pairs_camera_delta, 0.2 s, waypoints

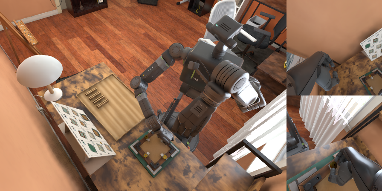R 141 291 1155, -9 59 80, 94 31 -12, 13, tips 17 27 106, 17 66 108, 6 44 74, -10 40 66, -21 39 59. L 129 106 586, -8 59 80, 75 -50 44, 6, tips 17 -32 106, 18 -62 108, 6 -43 74, -10 -41 66, -22 -39 59. Base. Camera 1145, 8 -59 -81

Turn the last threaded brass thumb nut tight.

R: position x=+2 y=+0 z=+0 rotation rx=+1.9 ry=-9.8 rz=-14.0 grip=-4 thumb thumb_x=+0 thumb_y=+1 thumb_z=+0 index index_x=+0 index_y=-5 index_z=+0 middle middle_x=+0 middle_y=+0 middle_z=+0 ring ring_x=+0 ring_y=+0 ring_z=+0 little little_x=+0 little_y=+0 little_z=+0 | L: position x=+0 y=+1 z=+0 grip=-1 thumb thumb_x=+0 thumb_y=+0 thumb_z=+1 index index_x=+0 index_y=+0 index_z=+0 middle middle_x=+0 middle_y=+0 middle_z=+0 ring ring_x=+0 ring_y=+0 ring_z=+0 little little_x=+0 little_y=+0 little_z=+0 | base forward=+0 left=+0 turn_left=+0.0
